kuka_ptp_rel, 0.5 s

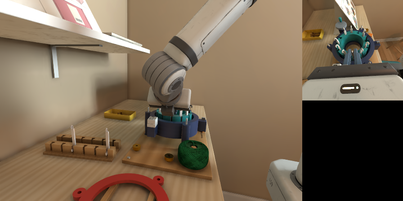R joints -23 18 121 -55 74 -41, 481 -16 916, 10 -82 -57, -99 -11 0, 8. Torso joints 359. Base. Camera 362 482 1060, 36 -91 -22, -93 -37 3

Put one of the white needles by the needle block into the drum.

PTP_REL {A1 0.04, A2 0.03, A3 0.13, A4 -0.12, A5 -0.08, A6 0.15}
GRIP(22.7)
